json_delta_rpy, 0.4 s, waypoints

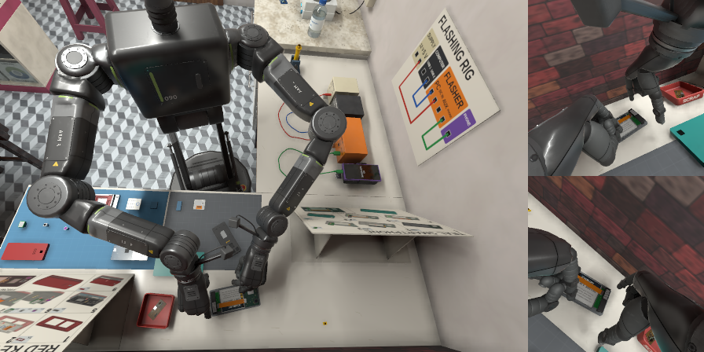R 625 -80 51, 2 7 -100, 99 -15 1, 60, tips 15 -4 125, 15 98 125, 6 43 74, -10 40 66, -22 39 60. L 612 5 50, 12 -48 -87, -90 31 -30, 0, tips 21 -44 80, 17 -48 125, 6 -43 74, -10 -41 67, -22 -38 60. Base. Camera 632 16 825, -38 21 -90, 31 95 9

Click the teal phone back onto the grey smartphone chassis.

{"right": {"position": {"x": -76.8, "y": -47.0, "z": 0.4}, "rotation": {"roll": 17.0, "pitch": -3.2, "yaw": -7.2}, "grip": 0.65, "thumb": {"thumb_x": 0.0, "thumb_y": -2.0, "thumb_z": -0.1}, "index": {"index_x": 0.1, "index_y": 1.3, "index_z": 0.0}, "middle": {"middle_x": 0.0, "middle_y": 0.0, "middle_z": 0.1}, "ring": {"ring_x": 0.0, "ring_y": 0.3, "ring_z": -0.5}, "little": {"little_x": 0.2, "little_y": 0.0, "little_z": 0.1}}, "left": {"position": {"x": 27.9, "y": -61.9, "z": -12.9}, "rotation": {"roll": -0.2, "pitch": 0.3, "yaw": 0.1}, "thumb": {"thumb_x": 0.7, "thumb_y": -0.6, "thumb_z": 0.7}, "index": {"index_x": 0.0, "index_y": -0.6, "index_z": 0.4}, "middle": {"middle_x": 0.0, "middle_y": 0.0, "middle_z": -0.1}, "ring": {"ring_x": 0.0, "ring_y": 0.2, "ring_z": 0.5}, "little": {"little_x": 0.1, "little_y": 0.0, "little_z": -0.1}}}
